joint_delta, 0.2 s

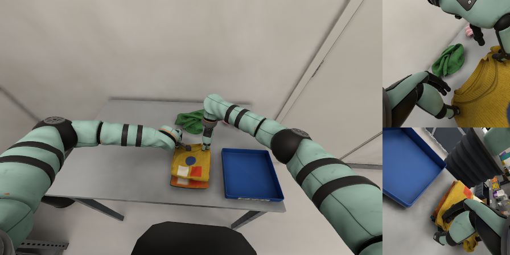R joints 71 16 -64 51 122 -109 -89, 507 -33 72, 30 1 -95, -94 20 -29, 31, tips 13 17 104, 18 61 106, 4 61 105. L joints 68 43 -86 102 49 -77 112, 505 102 65, 5 0 -100, -100 4 -5, 34, tips 13 -14 105, 18 -61 105, 3 -61 105. Torso joints 301. Base. Camera 111 7 628, 66 6 -75, 8 -100 -1

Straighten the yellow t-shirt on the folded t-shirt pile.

R500529510530522503544500t500499499i500500500m500500500 L508519506521515493496498t500498499i500500500m500500500 B500500500
